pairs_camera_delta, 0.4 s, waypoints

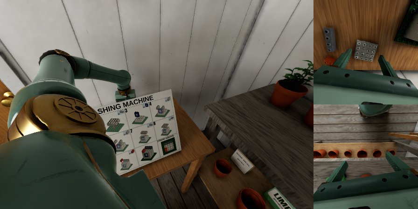R 419 292 172, 0 74 67, -57 -55 61, 110. L -176 21 803, 0 74 67, -98 12 -13, 78. Base. Head 55 42. Camera 1349, 0 -74 -67

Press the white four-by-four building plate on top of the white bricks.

R: position x=+0 y=+0 z=+0 | L: position x=+0 y=+16 z=+15 | base forward=+0 left=+0 turn_left=+0.0 | head pan=-1.0 tilt=+0.0
